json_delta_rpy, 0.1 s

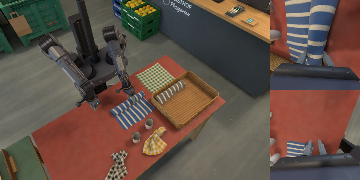R 418 -268 172, 1 0 -100, -97 -25 -1, 20. L 454 24 31, 41 0 -91, -91 1 -41, 50. Base. Camera 1085 -428 1216, -47 36 -80, 62 78 -1

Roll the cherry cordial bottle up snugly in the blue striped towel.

{"right": {"position": {"x": 0.4, "y": 0.4, "z": -0.1}}, "left": {"position": {"x": 3.3, "y": 0.5, "z": 3.8}, "rotation": {"roll": 0.3, "pitch": 2.0, "yaw": -0.1}, "grip": 0.37}}
